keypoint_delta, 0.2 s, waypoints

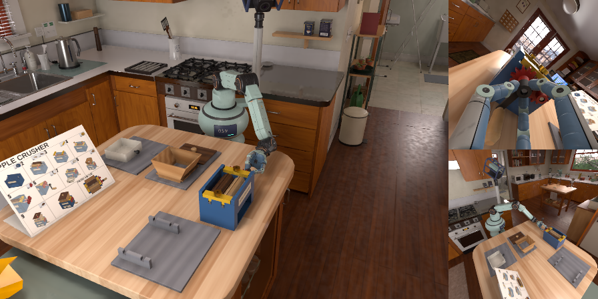R 97 826 1247, -42 -2 -91, -88 -24 41, 19, tips 0 -16 146, 16 9 146, -16 10 146. Base. Camera 1845, -1 50 87, 100 1 0

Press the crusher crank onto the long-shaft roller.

R499500497486497506512504494t500514493i481489489m518490489 B500500500
